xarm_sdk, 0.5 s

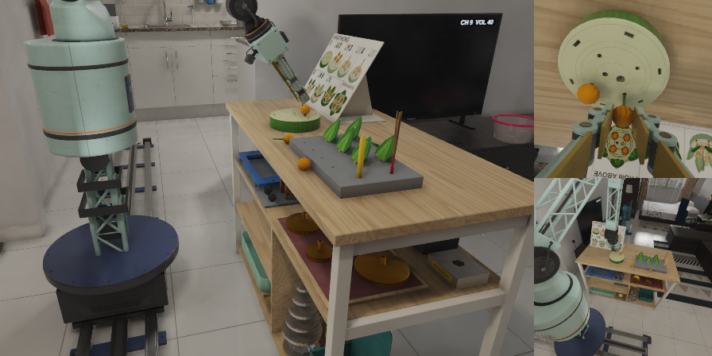R 686 -175 839, 58 1 -82, -1 100 1, 30. Camera 218 -1436 1119, 25 88 -40, 96 -27 0
arm.set_servo_cartesian([686.3, -174.8, 838.9, 179.3, 35.3, -179.7])
arm.set_gripper_position(143)

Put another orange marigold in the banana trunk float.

arm.set_servo_cartesian([685.9, -174.6, 814.6, 179.4, 35.3, -179.6])
arm.set_gripper_position(99)
